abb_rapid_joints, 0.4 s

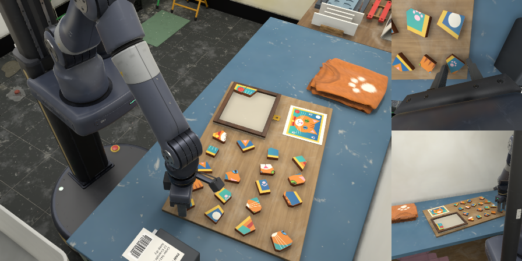R joints 7 52 84 0 44 -42, 538 -61 34, 0 -1 -100, 58 -82 1, 47. Torso joints 536. Base. Camera 844 -360 798, -44 49 -75, 75 67 0
MoveAbsJ [7.1,51.9,84.0,-0.4,43.8,-42.1], vmax, fine, tool0;
g_MoveTo 47.3;
Set_torso [535.8];
Set_base [0.0,0.0,0.0];

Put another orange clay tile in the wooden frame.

MoveAbsJ [7.2,51.2,84.2,0.0,44.1,-42.5], vmax, fine, tool0;
g_MoveTo 35.3;
Set_base [-0.2,0.0,0.0];
